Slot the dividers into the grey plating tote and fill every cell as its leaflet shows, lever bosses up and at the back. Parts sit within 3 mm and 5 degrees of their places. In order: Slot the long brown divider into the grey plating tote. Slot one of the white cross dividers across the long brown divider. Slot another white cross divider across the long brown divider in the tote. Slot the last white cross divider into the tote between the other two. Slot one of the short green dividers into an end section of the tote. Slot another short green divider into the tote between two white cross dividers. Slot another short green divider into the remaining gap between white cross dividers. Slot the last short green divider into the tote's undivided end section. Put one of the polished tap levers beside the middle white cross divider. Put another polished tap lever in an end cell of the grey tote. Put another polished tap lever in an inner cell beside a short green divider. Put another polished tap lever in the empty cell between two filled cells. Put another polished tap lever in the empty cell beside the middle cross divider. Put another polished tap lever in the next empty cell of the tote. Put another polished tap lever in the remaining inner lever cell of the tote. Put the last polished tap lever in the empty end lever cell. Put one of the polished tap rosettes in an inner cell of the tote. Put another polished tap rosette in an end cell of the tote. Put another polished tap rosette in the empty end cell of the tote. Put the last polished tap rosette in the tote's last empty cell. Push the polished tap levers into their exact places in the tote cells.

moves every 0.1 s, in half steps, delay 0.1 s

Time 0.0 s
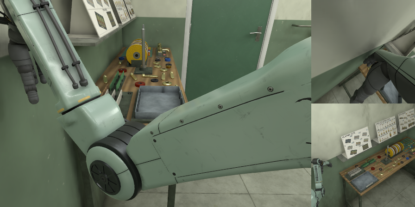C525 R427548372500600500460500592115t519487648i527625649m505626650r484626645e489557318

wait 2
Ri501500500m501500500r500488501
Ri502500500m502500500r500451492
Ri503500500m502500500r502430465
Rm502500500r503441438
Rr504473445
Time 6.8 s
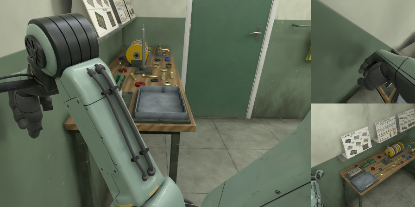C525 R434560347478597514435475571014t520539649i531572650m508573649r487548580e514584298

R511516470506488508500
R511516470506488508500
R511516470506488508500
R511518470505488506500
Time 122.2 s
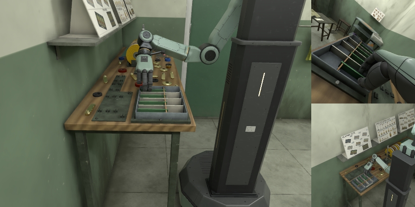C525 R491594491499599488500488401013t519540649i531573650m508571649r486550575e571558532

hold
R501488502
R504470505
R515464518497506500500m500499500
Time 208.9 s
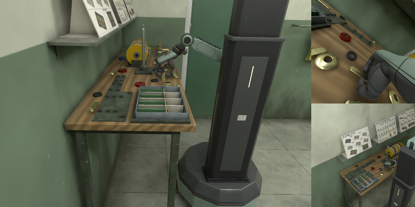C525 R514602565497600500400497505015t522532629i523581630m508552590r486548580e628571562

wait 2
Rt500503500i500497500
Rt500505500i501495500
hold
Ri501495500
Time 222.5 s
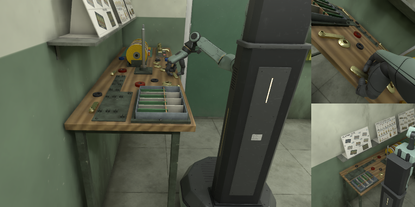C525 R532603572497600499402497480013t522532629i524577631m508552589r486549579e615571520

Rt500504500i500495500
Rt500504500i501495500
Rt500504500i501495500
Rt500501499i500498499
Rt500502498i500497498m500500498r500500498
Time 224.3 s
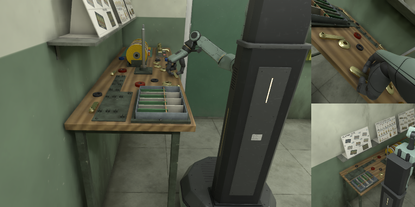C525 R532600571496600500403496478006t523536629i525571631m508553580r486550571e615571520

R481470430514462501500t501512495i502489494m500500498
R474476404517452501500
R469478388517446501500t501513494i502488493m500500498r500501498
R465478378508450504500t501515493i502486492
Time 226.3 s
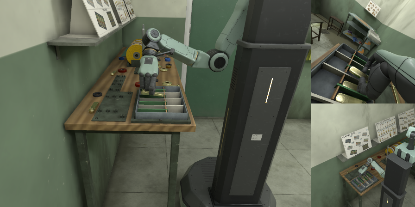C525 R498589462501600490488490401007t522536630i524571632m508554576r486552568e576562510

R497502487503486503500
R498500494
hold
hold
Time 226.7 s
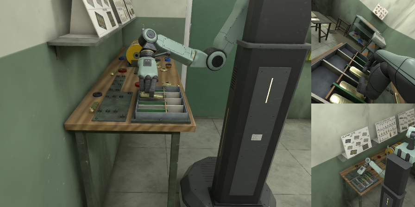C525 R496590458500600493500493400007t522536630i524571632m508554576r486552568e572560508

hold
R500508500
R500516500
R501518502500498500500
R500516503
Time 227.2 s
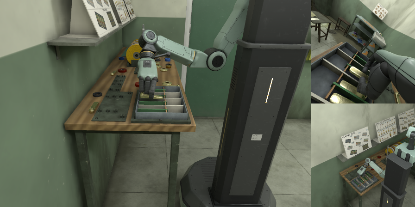C525 R496591458500600493500493400007t522536630i524571632m508554576r486552568e573560508

R500510503
R500506500
hold
hold
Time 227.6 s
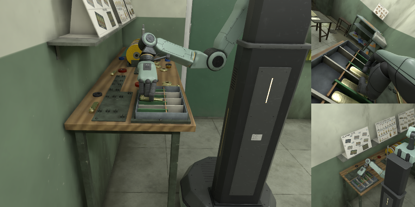C525 R496594459500600493501493400007t522536630i524571632m508554576r486552568e573560508

hold
R501500502
hold
hold
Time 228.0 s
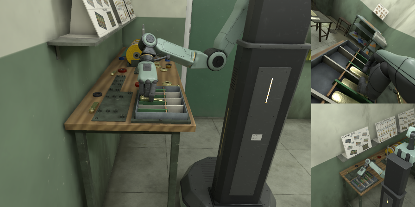C525 R496595459500600493501493400007t522536630i524571632m508554576r486552568e573560508

Rt501509496i502491496
Rt500502499i500498499
Rt500499500i500501500
hold
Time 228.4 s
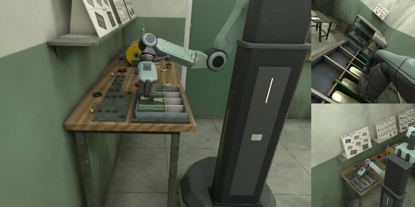C525 R496595459500600493501493400007t522536630i524571632m508554576r486552568e573560508

Rt500498500i500502500
Rt500497500i499505500m500499504r500499503
Rt500495500i499508499m500498508r500498507
Rt500497499i499506499m500498509r500497508
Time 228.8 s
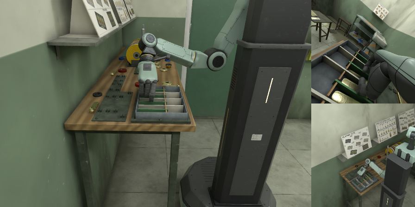C525 R496595459500600493501493400011t522534629i523575632m508554578r486551570e573560508

Rt500500499m500500507r500498507
Rt500502500m500500505r500499505
Rt500502500
Rm499500502
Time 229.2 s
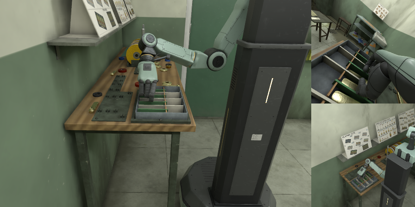C525 R496595459500600493501493400014t522533629i523579631m508552588r486548579e573560508

hold
Rm500500501
R500498500
R500494500
R500486500
R500478500
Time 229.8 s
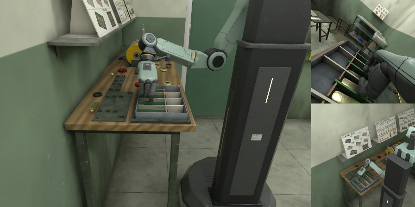C525 R496594459500600493501493400013t522534629i523579631m508552589r486548579e573560508

R500478500
R502486499
hold
R500500500
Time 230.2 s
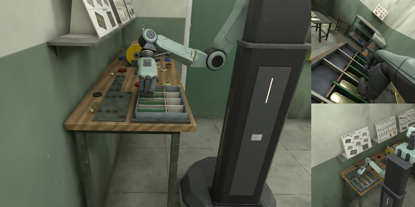C525 R496590459500600493501493400013t522534629i523579631m508552589r486548579e572560508

hold
hold
R490498519503506500500t500499500i500501500
R479498541503514500500t500498500
R469496560503522500500
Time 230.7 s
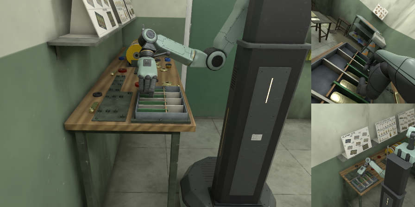C525 R495590460500600494499494400013t522534629i523580631m508552589r486548579e572560509

R462496576503528500500
R452494595503534500500
R444494610502542499500
R437494615500550497500
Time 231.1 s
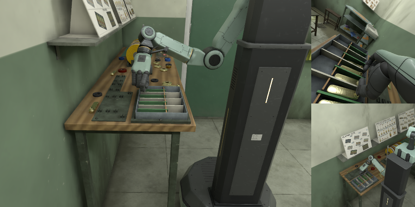C525 R487589477499600495478495402015t522532629i523580631m508552589r486548579e571560514

R437492615499554496500
R436492614495562497500
R436492614491568495500
R438492610485572494500
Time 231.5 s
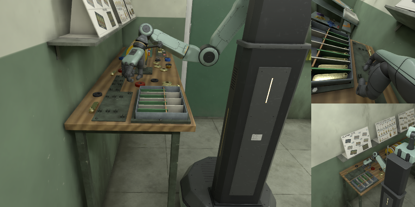C525 R475588499500600494446495416015t522532629i523580631m508552589r486548579e569558523

R437496605485574494500
R438504607490566498500
R438510610496556501500
R439516611503546503500
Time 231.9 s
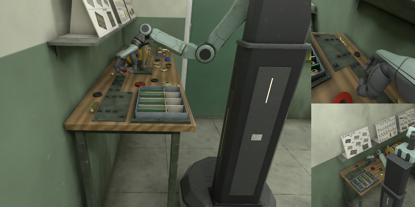C525 R460587526499598482408492462015t522532629i523580631m508552589r486548579e567556531

R441522613508536504500
R441524613511530504500
R442526609514524504500
R447524599517520504500
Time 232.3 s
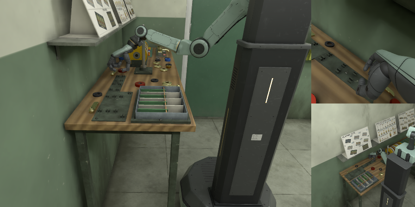C525 R446592551493599486401492490015t522532629i523580631m508552589r486548579e560550538

R454522588517516504500
R463518571514512504500
R471514553510510502500
R481510537507506502500
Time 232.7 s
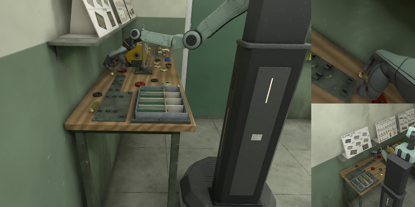C525 R436597571491599497400491501015t522532629i523580631m508552589r486548579e551541545

R488506520505504503500
R495502507504502502500
hold
hold
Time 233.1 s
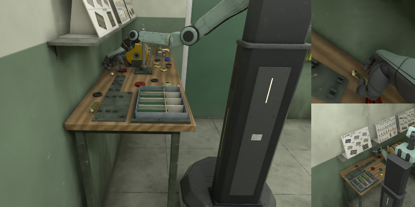C525 R433598577490599500401490504015t522532629i523580631m508552589r486548579e548537547

hold
R498510501
R500520503
R501520504
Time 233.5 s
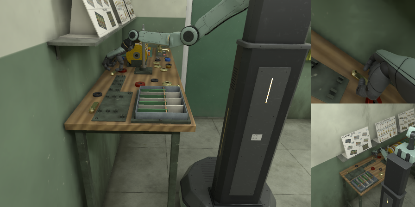C525 R433599577490599501401489504015t522532629i523580631m508552589r486548579e548537547

R500514503
R501510502
R500506500
R500504500
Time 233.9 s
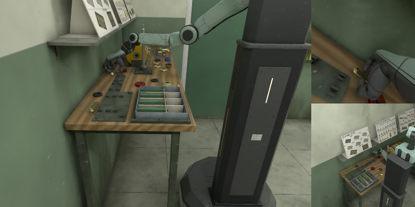C525 R433602578490599500401490504015t522532629i523580631m508552589r486548579e548536547

hold
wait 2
Rt500503500i500496500
Rt500505500i500495500
Ri500495500
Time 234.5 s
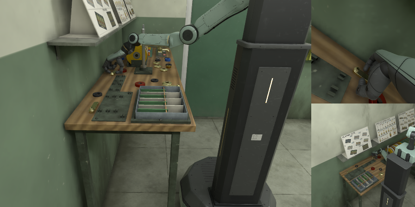C525 R433603578490599501401490504014t522532629i523580631m508552589r486548579e547536548

Ri501494500
Rt500498500i501494500
Rt500496500i501494500
Rt500501499i500497498
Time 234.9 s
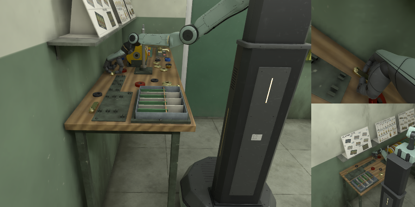C525 R433603578490599501401489504007t522536629i524573631m508552589r486548579e548536547

Rt500504499i500497498m500500498r500500499
Rt501505499m500500497r500500498
Ri501496498m500500497r500501497
Rt501504498i501495498m500500497
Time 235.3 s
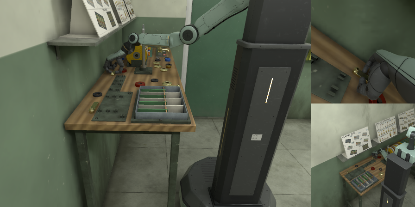C525 R433603578490599501401490504007t522536629i524571631m508552588r486548578e548536547

Rt500505498r500501498
Ri501494497m500500498r500500498
hold
Rt500506497i501492496m500500498
hold
Rt501508496i502491496r500500499
hold
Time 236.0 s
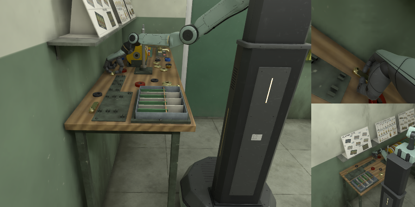C525 R433603578490599501401490504007t522536629i524571631m508553583r486549574e547536547

hold
R502490499501502502500t501509496i502490495m500500498r500501498
R503472495501504502500
R504458486503510503500t501512495i502487494
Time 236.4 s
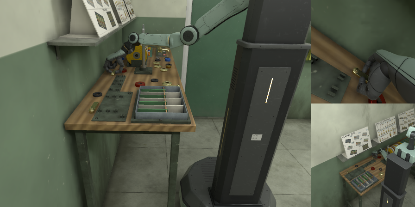C525 R434602578489599501401489505006t522536629i525571631m508553582r486550573e548537547

R508454475504518507500
R511456467506522510500t501514493i501487493m500501499r500500499
R515456459507528512500
R517456449509536514500t501515493i501486492m500500499r500500499
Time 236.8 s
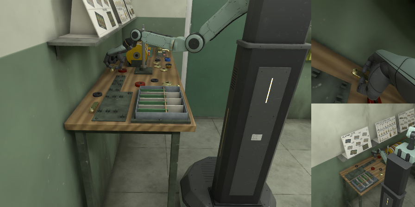C525 R435592572483598506403483518006t522536630i525570632m508553580r486550571e555545540

R521454444511540517500t502516492m500500499
R525460443509542516500i503485491r500501499
R533472443506544516500t502517491i503484491m500500499
R540482445503546516500
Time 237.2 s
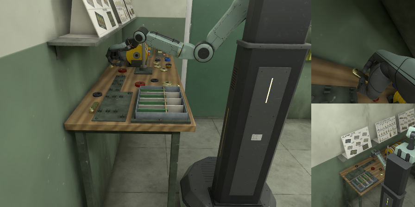C525 R439584562476596517414471542007t522536630i524570632m508553579r486550571e564555528

R557506450494548515500t502518490i504483490m500500498r500500499
R572530452486552514500
R577546461482556510500t502520489i504482489r500500498
R575552471480558504500
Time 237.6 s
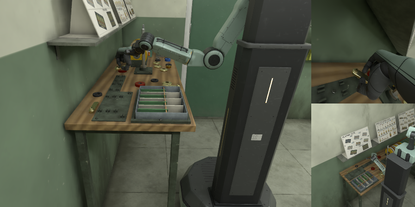C525 R453586550472593522443465574007t522536630i524570632m508553577r486551569e573561518

R560546484479560497500
R543534492481562490500t502521488i504481488m500501499r500501499
R527522498483562486500
R517516501483562483500
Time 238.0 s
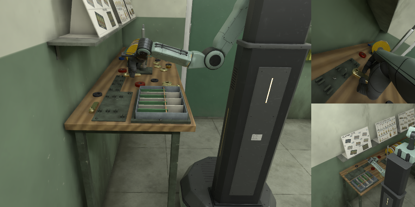C525 R466595547483597518483479596007t522536630i524570632m508554577r486552568e572560514

R514510504486556483500
R511506504489548483500
R509514505491534486500
R505526506494520492500
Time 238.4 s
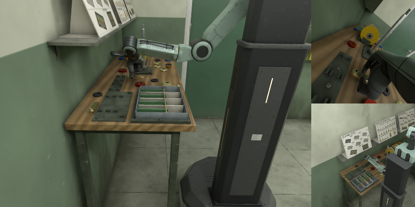C525 R469598547499599513519488597007t521536630i525570632m508554576r486552567e556550513

R504526505496510495500
R501514504
hold
hold
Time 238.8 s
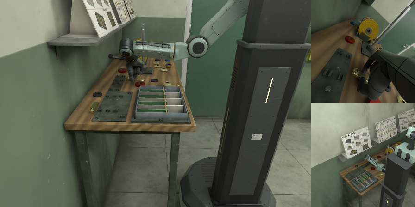C525 R470602548502599510526489596007t521537629i525571632m508554576r486552567e551546514

hold
hold
R500498500
hold
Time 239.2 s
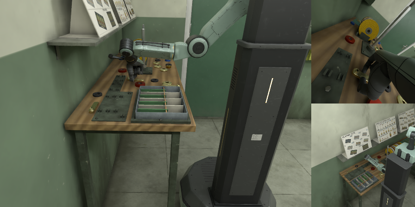C525 R470602548502599510525490596006t521537629i525570632m508554576r486552567e551546514

hold
hold
R500500500t503515493i502486492
Rt501504498i501496498
Rt500499500i500501500
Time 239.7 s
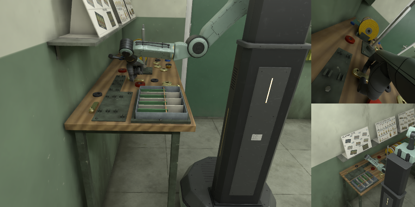C525 R470602548503599510525489596006t521537629i525570632m508554576r486552567e551546514

hold
Rt500498500i500501500
Rt500498500i500502500
Rt500497500i499505500m500499503r500499503
Rt501495500i498508499m500498508r500499506
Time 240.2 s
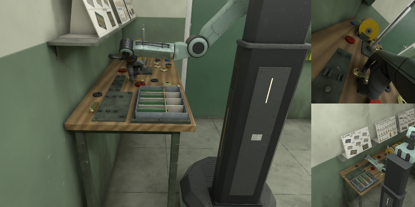C525 R470602548503599510525489596009t521535629i525572632m508554576r486552567e551546514

Rt501493500i498510499m500498509r500499506
Rt501491502i498510499m500500507r500499506
Rt501495500m500500505r500498505
Rt500499499m500500504r500498505
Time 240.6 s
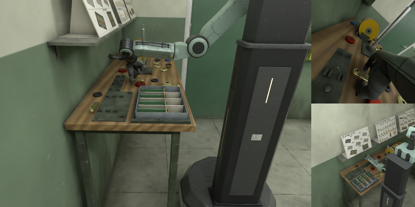C525 R470602548503599510525489596021t522527630i523583631m508552586r486550574e551546514

Rt500502499
hold
Rr500500501
hold
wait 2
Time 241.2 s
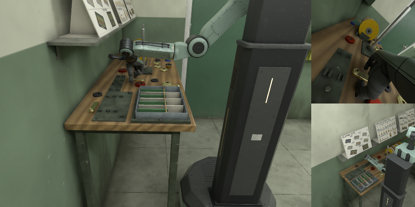C525 R470602548503599510525489596023t522526629i522586631m508552589r486548580e551546514

R500496500500498500500
R503482500500492500500
R503472500500484500500
R502478499500466500500
R503492497500450500500
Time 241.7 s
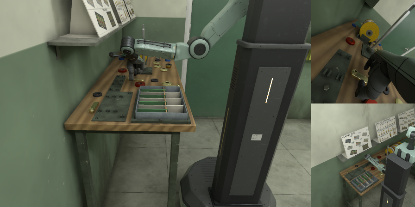C525 R470599548502599510519490598023t522527629i522586631m508552589r486548580e553548514

R504498499500434500500
R504500499500424500500
R504500499498422501500
R503500500500424503500
